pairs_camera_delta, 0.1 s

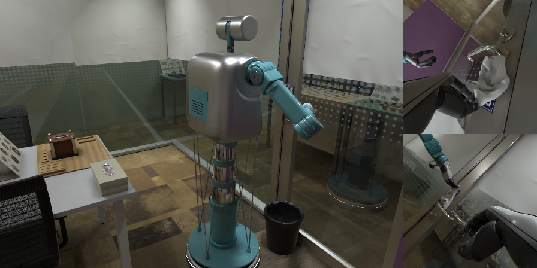R 598 -94 1648, 29 52 80, 33 -84 43, 30, tips 15 24 124, 24 69 126, 7 70 125. L 578 -317 1923, 95 -21 25, -32 -73 60, 0, tips 15 -43 124, 21 -54 125, 4 -51 124. Base. Camera 1517, -2 -94 -34

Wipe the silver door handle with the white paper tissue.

R: position x=+0 y=+0 z=+0 grip=+1 thumb thumb_x=+0 thumb_y=+0 thumb_z=+0 | L: position x=-15 y=+42 z=-31 rotation rx=+0.0 ry=+0.1 rz=+0.0 thumb thumb_x=+1 thumb_y=-4 thumb_z=-1 index index_x=+0 index_y=+5 index_z=-1 middle middle_x=+0 middle_y=+1 middle_z=+0 | base forward=+0 left=+0 turn_left=+0.0
